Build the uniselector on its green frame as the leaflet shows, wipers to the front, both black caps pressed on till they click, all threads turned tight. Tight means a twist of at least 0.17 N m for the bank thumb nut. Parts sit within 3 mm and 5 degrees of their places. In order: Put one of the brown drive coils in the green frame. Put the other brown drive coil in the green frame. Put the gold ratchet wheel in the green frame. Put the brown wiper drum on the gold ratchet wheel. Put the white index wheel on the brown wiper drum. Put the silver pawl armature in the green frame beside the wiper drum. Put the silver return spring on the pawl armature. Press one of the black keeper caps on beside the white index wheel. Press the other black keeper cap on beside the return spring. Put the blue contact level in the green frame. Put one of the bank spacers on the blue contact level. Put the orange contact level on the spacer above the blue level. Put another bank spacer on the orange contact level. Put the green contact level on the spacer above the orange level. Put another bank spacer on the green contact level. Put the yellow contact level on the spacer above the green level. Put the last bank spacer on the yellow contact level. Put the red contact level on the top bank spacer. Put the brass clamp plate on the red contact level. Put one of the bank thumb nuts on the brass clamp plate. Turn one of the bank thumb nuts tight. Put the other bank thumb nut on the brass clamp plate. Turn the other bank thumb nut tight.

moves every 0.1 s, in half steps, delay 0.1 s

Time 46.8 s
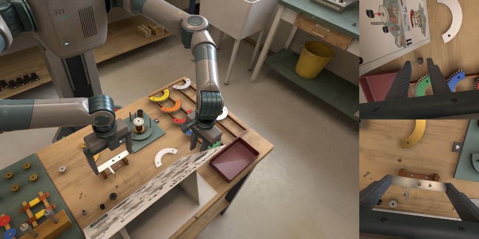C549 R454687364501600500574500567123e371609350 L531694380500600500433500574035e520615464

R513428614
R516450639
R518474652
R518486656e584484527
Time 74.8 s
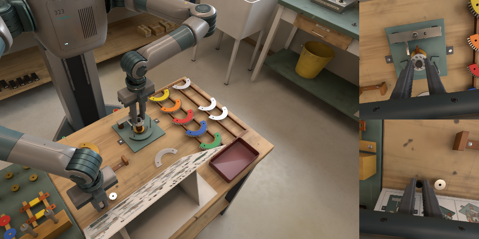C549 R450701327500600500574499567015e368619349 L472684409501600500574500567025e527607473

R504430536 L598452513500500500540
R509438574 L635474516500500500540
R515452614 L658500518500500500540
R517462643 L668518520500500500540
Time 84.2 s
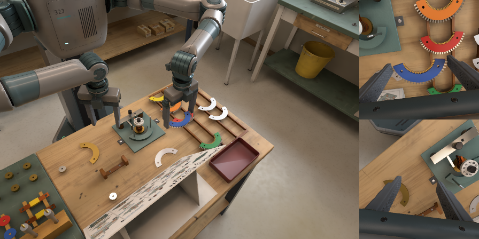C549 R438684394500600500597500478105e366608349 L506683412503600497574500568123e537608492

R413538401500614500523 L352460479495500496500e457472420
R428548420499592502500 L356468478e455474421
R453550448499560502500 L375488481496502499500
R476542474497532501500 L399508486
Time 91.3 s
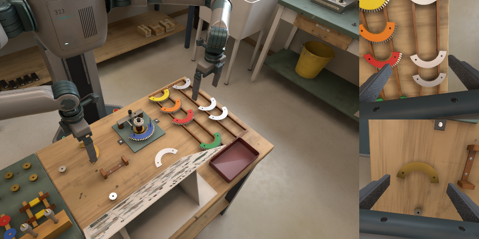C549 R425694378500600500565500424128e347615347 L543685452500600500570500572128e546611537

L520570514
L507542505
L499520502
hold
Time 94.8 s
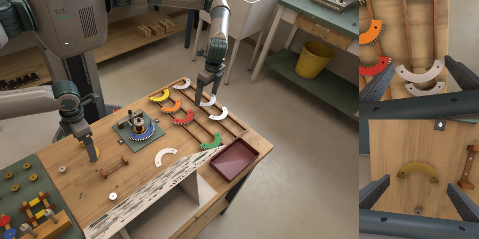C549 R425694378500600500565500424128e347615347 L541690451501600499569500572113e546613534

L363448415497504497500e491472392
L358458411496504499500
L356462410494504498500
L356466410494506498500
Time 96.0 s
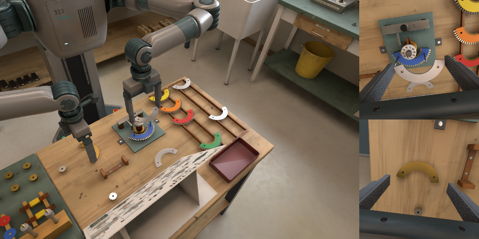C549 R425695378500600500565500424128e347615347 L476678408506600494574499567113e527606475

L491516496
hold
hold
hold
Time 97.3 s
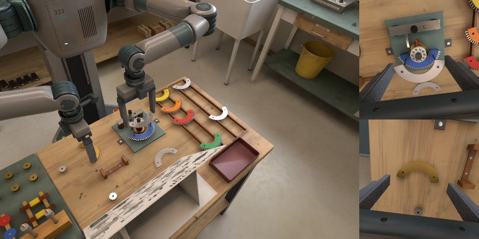C549 R425694378500600500565500424128e347615347 L474681407506600493574500567113e527607474

L501504503
L501508503
L501510503
L501512503
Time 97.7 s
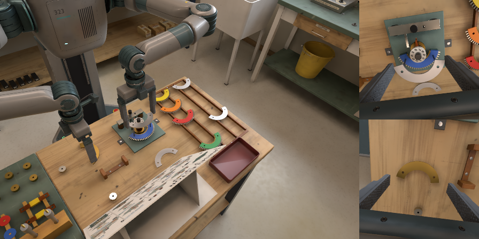C549 R425694378500600500565500424128e347615347 L474683407506600493574500567113e527608474

L499512504
L499512504
L499512504
hold
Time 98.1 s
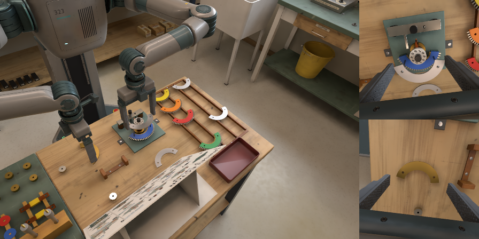C549 R425694378500600500565500424128e347615347 L474685407506600493574500567113e527610474

L499506502
hold
hold
L500498504
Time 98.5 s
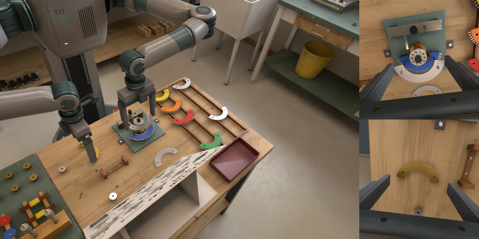C549 R425694378500600500565500424128e347615347 L474686407506600493574500567113e527610473

hold
L500500504
L500514504
L499530504502500501500
L499550504507500505500
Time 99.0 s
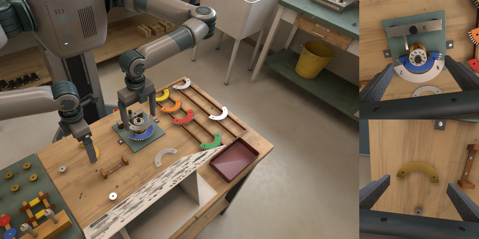C549 R425694378500600500565500424128e347615347 L474688407506600493574500567113e527612473

L501560503510500508500
L501556503511500511500
L502542501507500509500
L499522502
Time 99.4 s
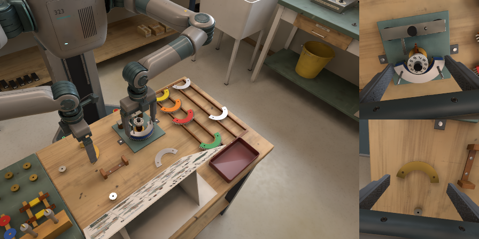C549 R425694378500600500565500424128e347615347 L474697407501600499574500567113e526618473

L499510502
hold
hold
L501500503
hold
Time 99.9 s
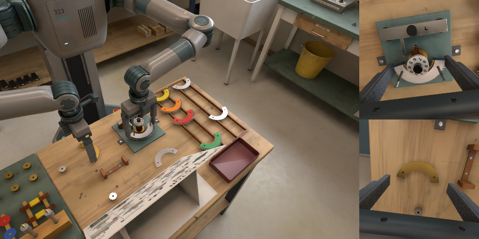C549 R425694378500600500565500424128e347615347 L474698407500600500574500567113e526619473

L501500503500500500510
hold
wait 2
L501492503
L501478503
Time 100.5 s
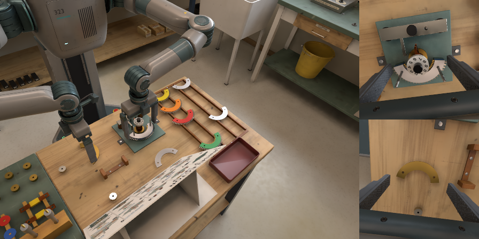C549 R425694378500600500565500424128e347615347 L474698407500600500574500567123e526619473

L500452511
L497422526
L497410561500500500505e523444534
L500416598e536444558
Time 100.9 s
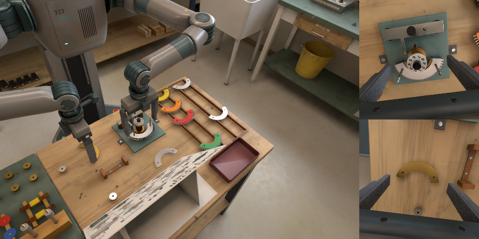C549 R425694378500600500565500424128e347615347 L474690409500600500574500567123e528613475

L507440631e551458587
L519466648e556480606
L537492653e558494624
L556512647
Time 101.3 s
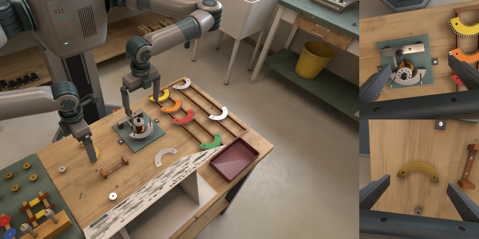C549 R425694378500600500565500424128e347615347 L475681430500600499574500567128e537607492

L579530626
L601544595
L611550557
L605552516
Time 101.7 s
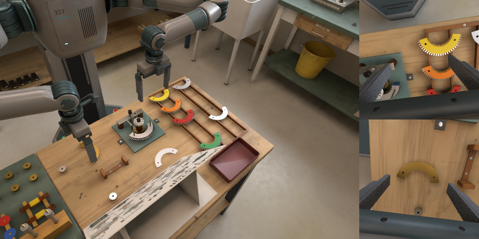C549 R425694378500600500565500424128e346615347 L489686449500600499574501567128e544612516

L582546492
L554536482
L528524487e500510500
L511512493e501502498
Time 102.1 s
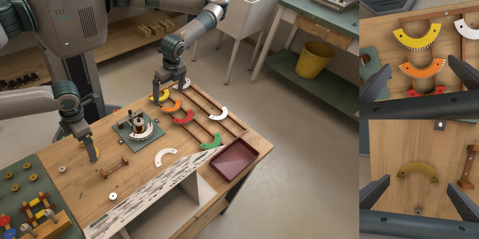C549 R425694378500600500565500424128e347615347 L502693449499600500574500567128e545616521

hold
hold
hold
hold
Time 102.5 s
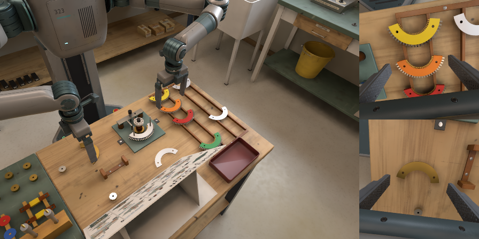C549 R425694378500600500565500424128e347615347 L503695448500600500574500567128e545616521

hold
hold
L496498499
hold
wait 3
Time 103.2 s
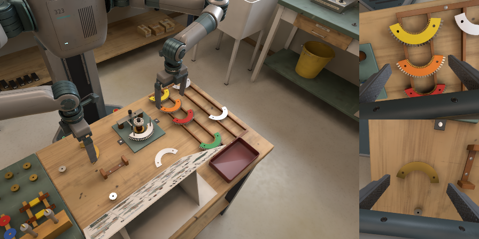C549 R425694378500600500565500424128e347615347 L503694448500600500574500567128e545616520

L501514503
L505532504
L504542506
L503540503
L499526502
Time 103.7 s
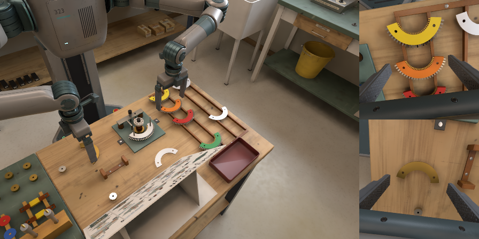C549 R425694378500600500565500424128e347615347 L503699448500600500574500567128e545619520

hold
hold
hold
hold
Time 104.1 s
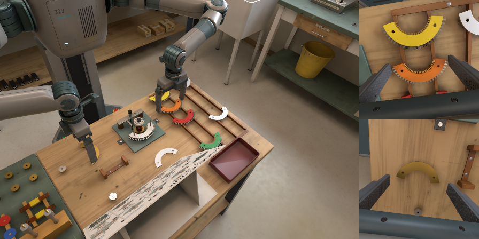C549 R425694378500600500565500424128e347615347 L503702448500600500574500567128e545620520

L499498502500500500489
hold
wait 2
L499490502500500500493
L499476502500500500504
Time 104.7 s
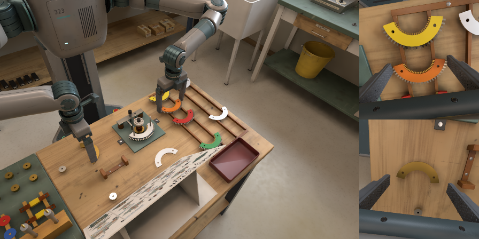C549 R425694378500600500565500424128e347615347 L503702448500600500574500567123e545620520

L497446497498500499500
L491412490
L474392467497500497500e495436462
L450392434497500497500
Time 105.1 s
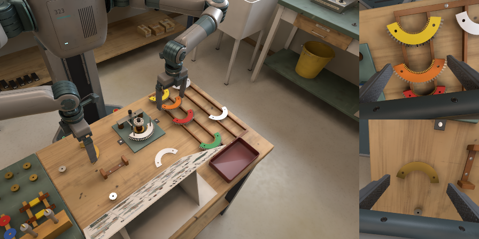C549 R425694378500600500565500424128e347615347 L503693447500600499574500567123e545614519

L428410402497500497500
L414432382495500496500
L407452373494500493500
L403466372493500495500e435474350
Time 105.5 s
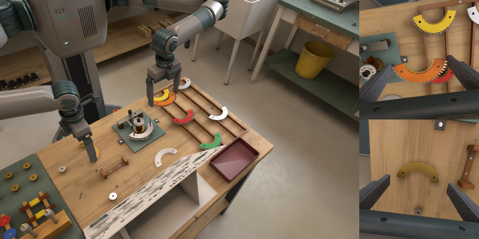C549 R425694378500600500565500424128e347615347 L492678431503600498574500567123e539606497

L407484378493500495500
L420506393493500495500
L440526422
L466534455
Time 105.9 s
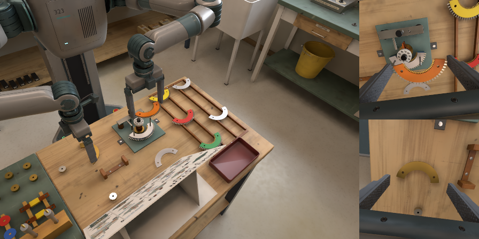C549 R425694378500600500565500424128e347615347 L477676411506600495574499567123e528604476

L485530482
hold
L499506502
hold
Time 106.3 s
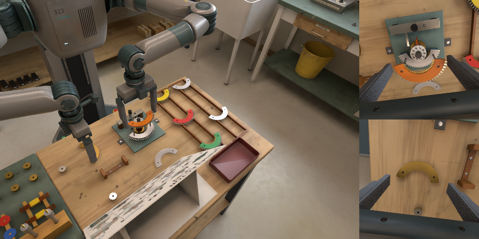C549 R425694378500600500565500424128e347615347 L474681407506600494574500567123e527607473

hold
hold
hold
L500498504
L502500505
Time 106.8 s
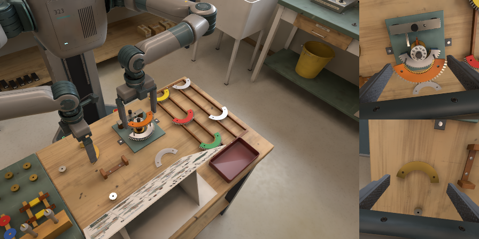C549 R425694378500600500565500424128e347615347 L474681406506600494574500567123e526607473

hold
hold
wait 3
L501504503
L501508503
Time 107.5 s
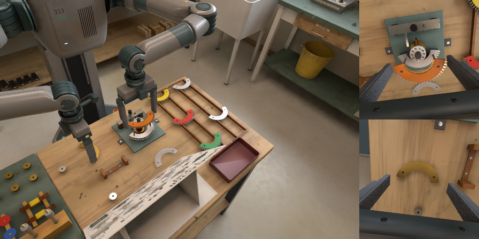C549 R425694378500600500565500424128e347615347 L474681407506600494574500567123e527607473

L501512503
L501512503
L499512504
L499510504
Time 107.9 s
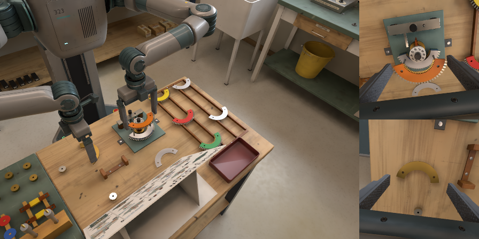C549 R425694378500600500565500424128e347615347 L474684407506600494574500567123e527609473

L499510504
L499508504
L500506504
hold
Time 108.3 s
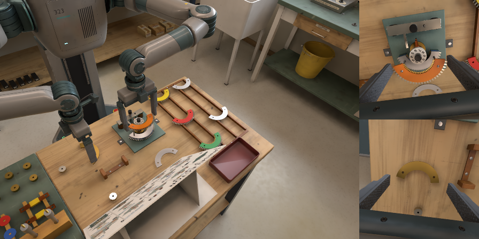C549 R425694378500600500565500424128e347615347 L474685407506600494574500567123e527610473

hold
hold
L499512504
L499528504499500502500
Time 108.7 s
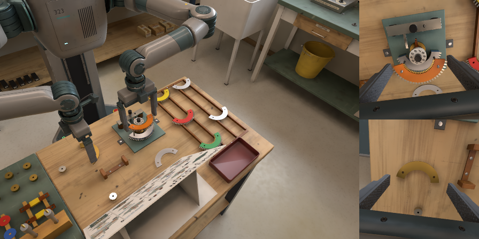C549 R425694378500600500565500424128e347615347 L474686407506600494574500567123e527610473

L499548504504500506500
L501558503509500510500
L501552503511500511500
L501540503510500508500
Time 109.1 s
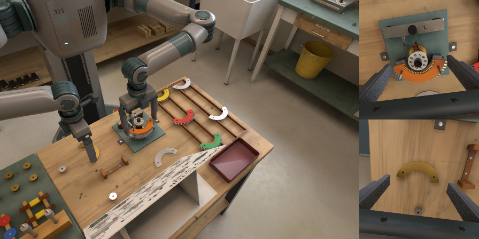C549 R425694378500600500565500424128e347615347 L474695407502600498574500567123e527617473

hold
L499508502
hold
hold
